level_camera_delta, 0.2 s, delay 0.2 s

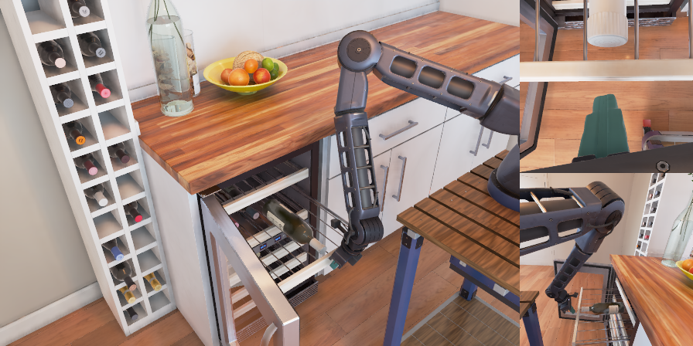R 196 1061 1033, -32 91 28, 67 0 74, 0. Camera 1651, -2 56 83, 100 4 0

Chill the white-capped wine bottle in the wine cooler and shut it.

R463501552504500504500
